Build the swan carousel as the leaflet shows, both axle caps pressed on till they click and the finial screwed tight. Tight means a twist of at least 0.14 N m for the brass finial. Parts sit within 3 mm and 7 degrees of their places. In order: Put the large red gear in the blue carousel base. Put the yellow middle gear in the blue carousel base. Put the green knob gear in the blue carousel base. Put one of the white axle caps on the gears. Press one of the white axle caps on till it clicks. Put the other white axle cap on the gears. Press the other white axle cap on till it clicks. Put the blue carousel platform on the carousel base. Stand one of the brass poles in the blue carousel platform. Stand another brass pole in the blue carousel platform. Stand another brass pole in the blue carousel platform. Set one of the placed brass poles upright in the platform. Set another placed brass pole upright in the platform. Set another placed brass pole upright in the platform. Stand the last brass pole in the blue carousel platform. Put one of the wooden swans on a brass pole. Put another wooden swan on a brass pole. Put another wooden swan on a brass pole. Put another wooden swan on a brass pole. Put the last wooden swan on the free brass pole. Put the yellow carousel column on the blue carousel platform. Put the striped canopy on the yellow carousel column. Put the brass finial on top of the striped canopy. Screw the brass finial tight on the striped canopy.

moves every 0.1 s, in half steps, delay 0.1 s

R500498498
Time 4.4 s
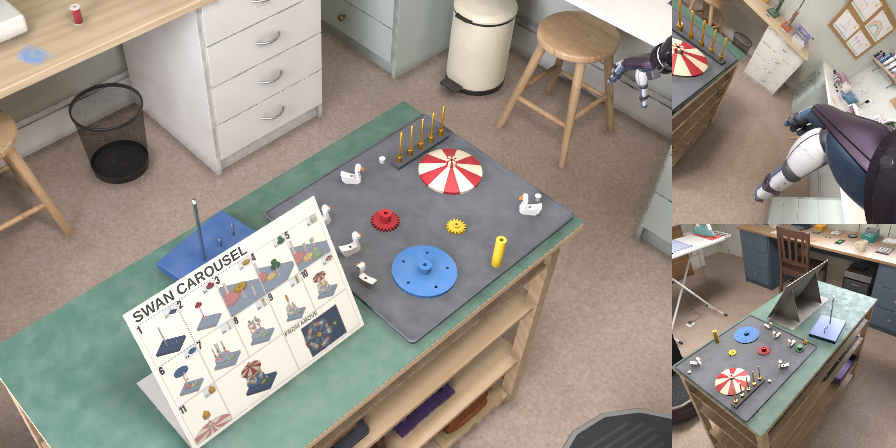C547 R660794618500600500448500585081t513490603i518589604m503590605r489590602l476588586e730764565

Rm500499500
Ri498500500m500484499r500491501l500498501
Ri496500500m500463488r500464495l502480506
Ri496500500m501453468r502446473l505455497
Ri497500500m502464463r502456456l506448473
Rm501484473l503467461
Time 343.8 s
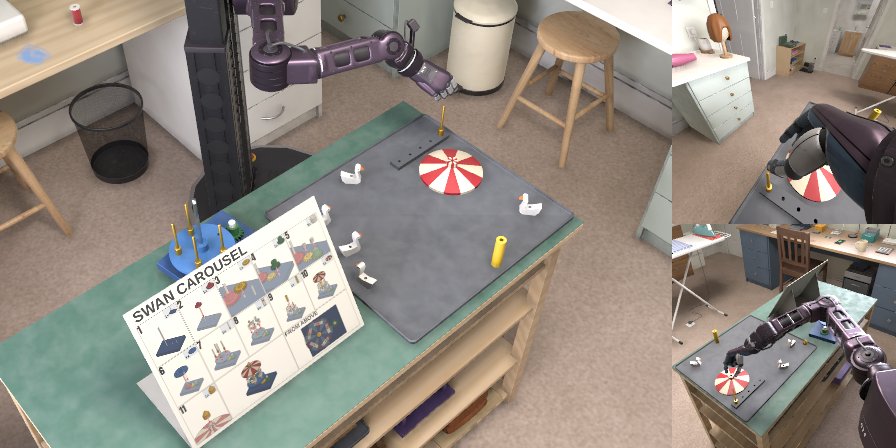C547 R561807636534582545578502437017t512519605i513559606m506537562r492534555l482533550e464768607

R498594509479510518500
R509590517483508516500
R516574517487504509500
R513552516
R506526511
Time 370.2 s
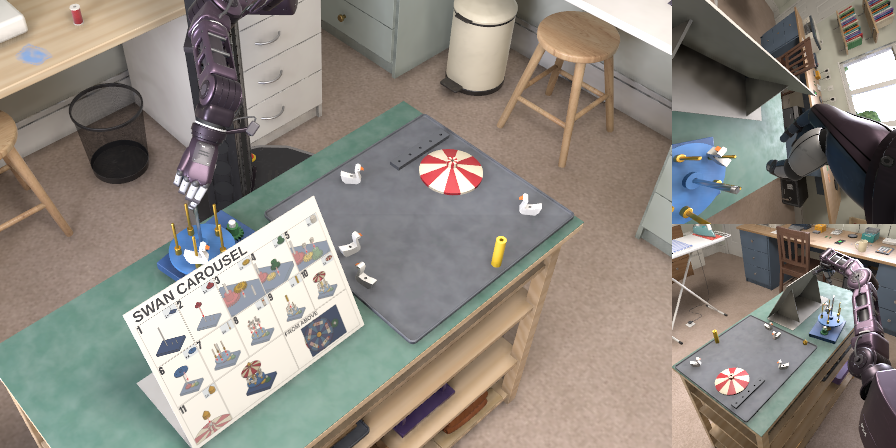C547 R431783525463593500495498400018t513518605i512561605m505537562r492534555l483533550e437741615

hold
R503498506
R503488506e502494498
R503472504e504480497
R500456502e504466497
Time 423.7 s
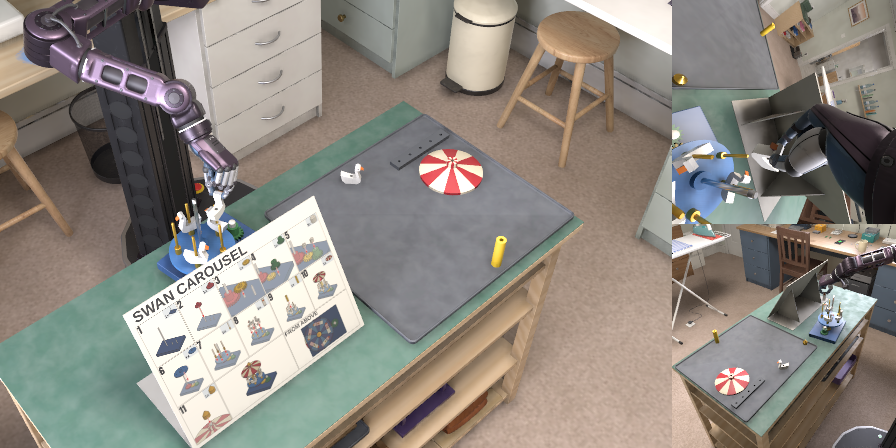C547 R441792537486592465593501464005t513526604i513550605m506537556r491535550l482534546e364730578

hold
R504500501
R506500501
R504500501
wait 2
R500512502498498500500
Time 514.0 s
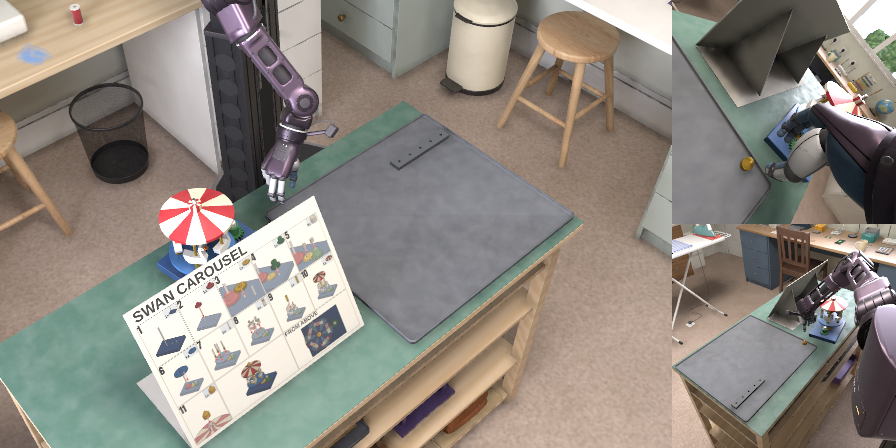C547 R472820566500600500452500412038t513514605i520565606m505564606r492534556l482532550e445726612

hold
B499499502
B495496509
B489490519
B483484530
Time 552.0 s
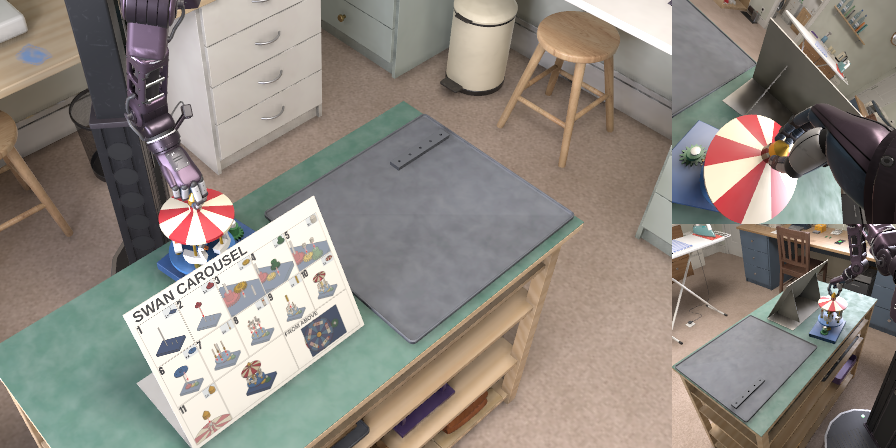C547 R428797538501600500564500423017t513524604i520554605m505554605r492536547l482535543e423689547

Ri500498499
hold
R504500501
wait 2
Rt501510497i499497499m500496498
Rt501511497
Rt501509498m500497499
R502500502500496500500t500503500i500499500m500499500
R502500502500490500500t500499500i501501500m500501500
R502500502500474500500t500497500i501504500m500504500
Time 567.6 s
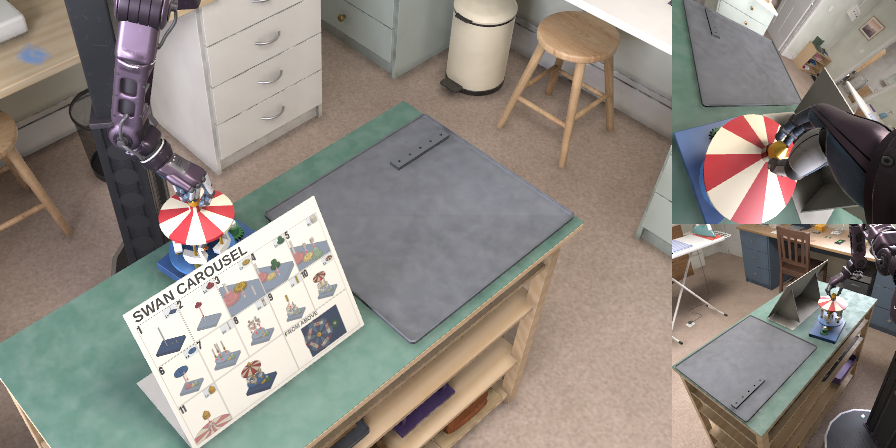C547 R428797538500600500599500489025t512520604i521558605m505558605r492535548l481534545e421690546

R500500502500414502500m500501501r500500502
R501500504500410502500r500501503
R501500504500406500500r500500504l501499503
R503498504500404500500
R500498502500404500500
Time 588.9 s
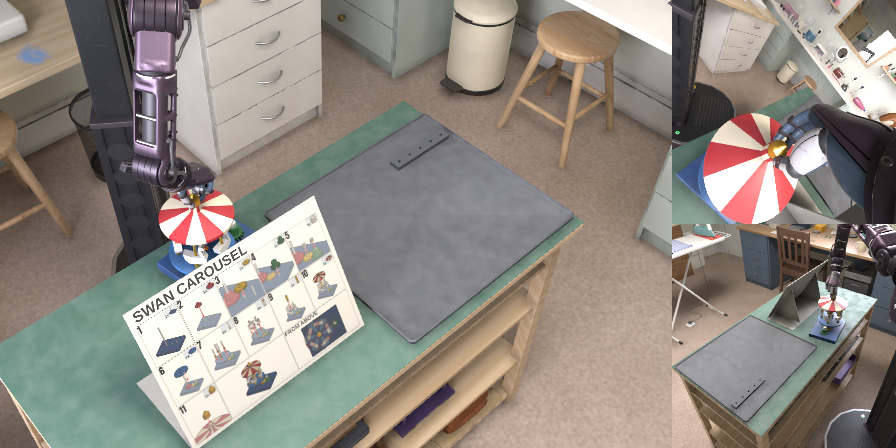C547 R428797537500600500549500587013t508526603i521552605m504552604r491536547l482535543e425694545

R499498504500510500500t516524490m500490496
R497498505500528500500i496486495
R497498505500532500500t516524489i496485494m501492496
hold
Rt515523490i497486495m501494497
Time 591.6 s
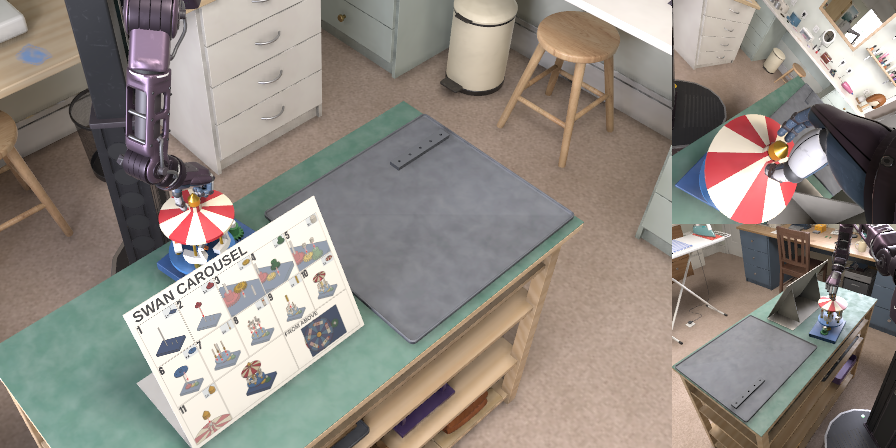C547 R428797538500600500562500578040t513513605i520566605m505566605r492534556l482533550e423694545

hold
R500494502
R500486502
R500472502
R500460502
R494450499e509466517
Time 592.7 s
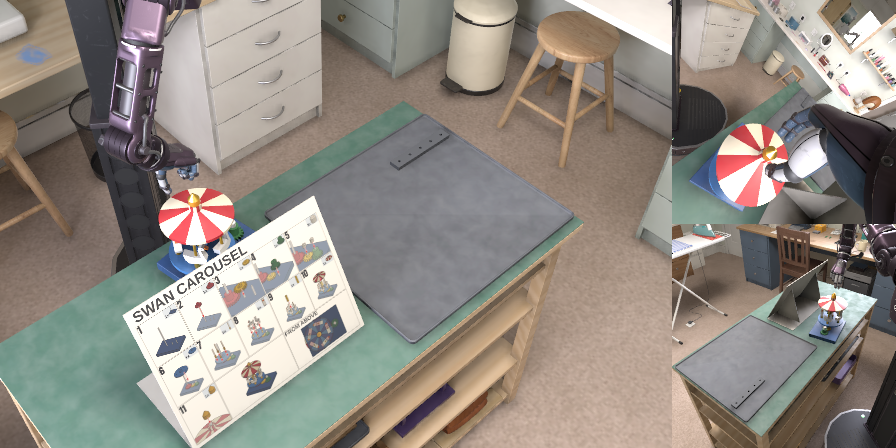C547 R421783535500600500562500578040t512513605i520566605m505566605r492534556l482533550e423684549

R392506470e443540478
R395514473e429542481
R419516481e439536487
R447512488498500502500e456528492
R475506495e477516496
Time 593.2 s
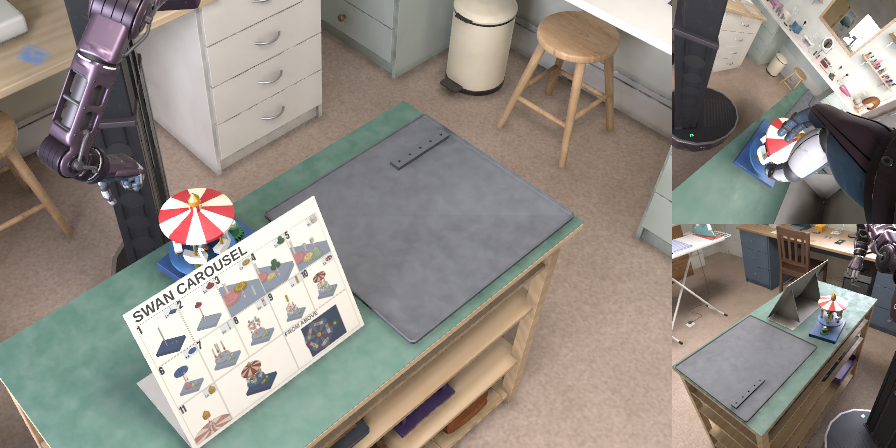C547 R396784528501600501562499578040t512513605i520566605m505566605r492534556l482533550e409693545

R494502499
hold
hold
hold
hold
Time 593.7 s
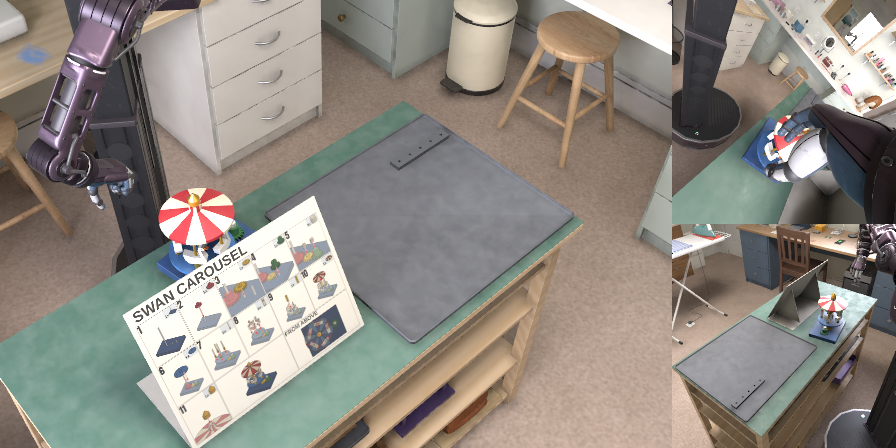C547 R392785527500600500562500578040t512513605i520566605m505566605r492534556l482533550e407694545

hold
hold
hold
hold
hold
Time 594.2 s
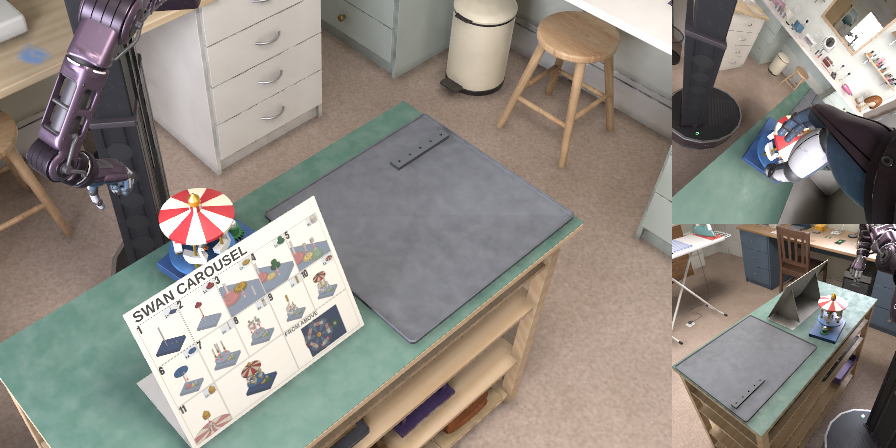C547 R392785527500600500562500578040t512513605i520566605m505566605r492534556l482533550e407694545

done
